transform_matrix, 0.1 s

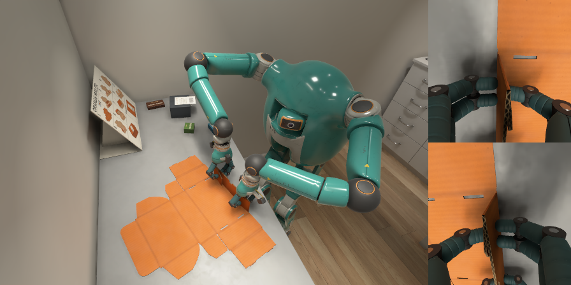R 449 -53 34, 8 9 -99, -99 11 -7, 8, tips 0 -22 130, 12 2 129, -12 3 129. L 466 88 14, 5 -11 -99, 99 -10 7, 7, tips 0 14 127, 12 -10 128, -12 -9 128. Base. Camera 906 429 831, -48 -56 -68, -77 64 2
right matrix: -0.102 -0.991 0.085 0.449 -0.990 0.109 0.093 -0.053 -0.101 -0.074 -0.992 0.034; gripper: 0.008; thumb: 0.000 -0.022 0.130; index: 0.012 0.002 0.129; middle: -0.012 0.003 0.129
left matrix: 0.109 0.992 0.055 0.466 0.989 -0.103 -0.107 0.088 -0.101 0.066 -0.993 0.014; gripper: 0.007; thumb: 0.000 0.014 0.127; index: 0.012 -0.010 0.128; middle: -0.012 -0.009 0.128
base: 0.000 0.000 0.000

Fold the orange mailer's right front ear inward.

right matrix: -0.102 -0.991 0.085 0.450 -0.990 0.109 0.093 -0.053 -0.101 -0.074 -0.992 0.033; gripper: 0.014; thumb: 0.000 -0.026 0.130; index: 0.012 0.006 0.129; middle: -0.012 0.007 0.129
left matrix: 0.109 0.992 0.055 0.465 0.989 -0.103 -0.107 0.089 -0.101 0.066 -0.993 0.012; gripper: 0.014; thumb: 0.000 0.017 0.127; index: 0.012 -0.015 0.128; middle: -0.012 -0.014 0.128
